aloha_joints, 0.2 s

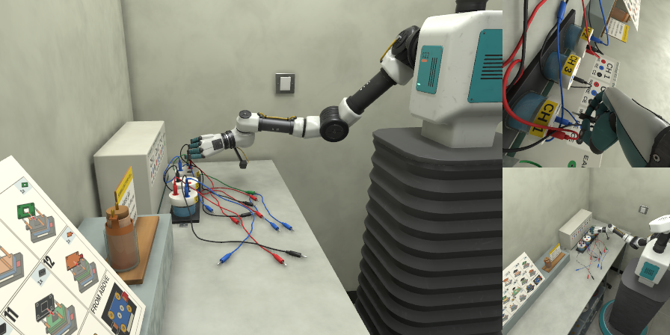R joints 29 27 64 87 -32 -141, 687 -396 135, 91 -32 -27, 36 93 10, 0, tips 18 37 106, 18 58 108, 7 45 63, -10 43 56, -22 42 51. Torso joints 452. Base. Camera 599 842 512, -11 -94 -33, -99 12 0
[0.505, 0.466, 1.115, 1.518, -0.565, -2.456, 0.00, 0.018, 0.037, 0.106, 0.018, 0.058, 0.108, 0.007, 0.045, 0.063, -0.010, 0.043, 0.056, -0.022, 0.042, 0.051, 0.452, 0.000, 0.000, 0.000]

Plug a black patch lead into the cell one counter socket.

[0.508, 0.465, 1.097, 1.532, -0.565, -2.484, 0.00, 0.018, 0.048, 0.100, 0.020, 0.046, 0.101, 0.007, 0.045, 0.063, -0.010, 0.043, 0.056, -0.021, 0.042, 0.051, 0.452, 0.000, 0.000, 0.000]
